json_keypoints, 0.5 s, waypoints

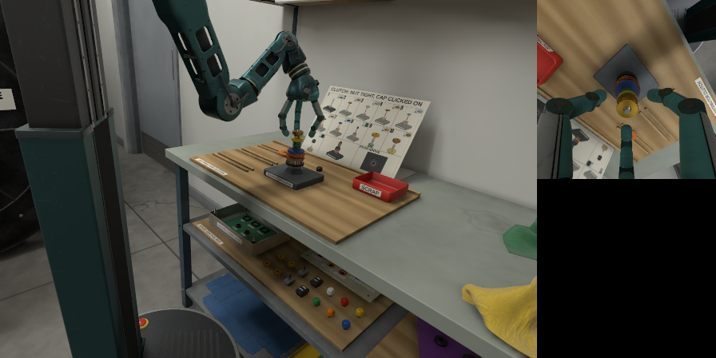R 437 168 171, 0 0 -100, -77 64 0, 69, tips 0 -42 152, 37 21 153, -37 22 153. Base. Camera 153 -738 398, 20 90 -38, 98 -19 6
{"arm": {"points": [436.7, 168.3, 290.5, 470.7, 139.5, 170.6, 402.8, 196.4, 170.4], "thumb": [0.0, -41.8, 152.5], "index": [37.2, 21.5, 152.8], "middle": [-37.3, 21.6, 152.8]}, "base": [0.0, 0.0, 0.000]}

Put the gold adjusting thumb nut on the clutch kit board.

{"arm": {"points": [436.0, 168.6, 290.4, 462.3, 146.2, 170.5, 409.5, 190.3, 170.4], "thumb": [0.0, -32.1, 152.5], "index": [27.8, 15.9, 152.8], "middle": [-27.9, 16.0, 152.8]}, "base": [0.2, 0.0, 0.000]}
